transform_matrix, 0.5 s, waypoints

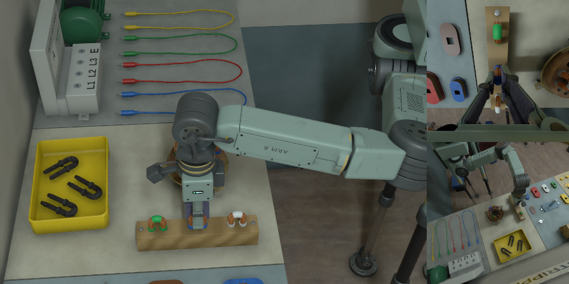R 628 364 73, 0 0 -100, 14 -99 0, 11. Base. Camera 559 1057 977, 4 -70 -71, -100 -7 1
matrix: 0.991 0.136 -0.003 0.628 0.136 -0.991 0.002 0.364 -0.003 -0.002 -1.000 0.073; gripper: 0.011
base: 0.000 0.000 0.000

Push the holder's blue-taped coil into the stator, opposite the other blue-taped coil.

matrix: 0.997 0.071 -0.001 0.632 0.071 -0.997 0.001 0.355 -0.001 -0.001 -1.000 0.157; gripper: 0.000
